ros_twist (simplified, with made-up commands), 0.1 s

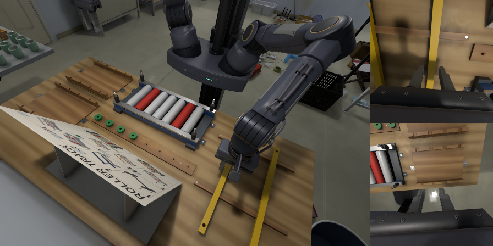R 423 -381 1061, 0 0 -100, 3 -100 0, 34. L 586 316 849, 0 0 -100, 2 -100 0, 34. Camera 878 279 1372, -57 -27 -77, -50 86 7

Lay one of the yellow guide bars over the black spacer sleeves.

right_twist: {linear: {x: 0.000, y: 0.000, z: 0.000}, angular: {x: 0.00, y: 0.00, z: 0.00}}
right_gripper: {position: 0.034}
left_twist: {linear: {x: -0.002, y: 0.000, z: -0.034}, angular: {x: 0.00, y: 0.00, z: 0.00}}
left_gripper: {position: 0.034}
